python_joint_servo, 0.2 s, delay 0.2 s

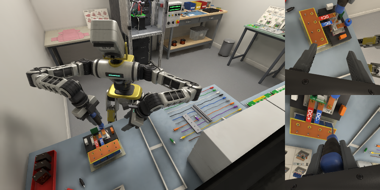R joints 109 24 -86 92 -66 83 1, 427 -1 245, 0 31 -95, -94 33 10, 29. L joints 97 57 -76 103 -57 79 -35, 423 144 249, 0 -61 -79, -100 -6 5, 60. Torso joints 391. Base. Camera 795 281 807, -72 -10 -69, -15 99 0
right.servo_j([1.898, 0.421, -1.506, 1.614, -1.157, 1.450, 0.013])
right.gripper.move(0.029)
left.servo_j([1.694, 0.995, -1.327, 1.805, -0.995, 1.387, -0.617])
left.gripper.move(0.060)
torso.move(0.391)
base.move(0.000, 0.000, 0.000)

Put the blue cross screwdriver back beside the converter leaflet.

right.servo_j([1.814, 0.438, -1.427, 1.647, -1.184, 1.359, -0.523])
right.gripper.move(0.000)
left.servo_j([1.699, 1.002, -1.332, 1.819, -0.949, 1.326, -0.704])
left.gripper.move(0.057)
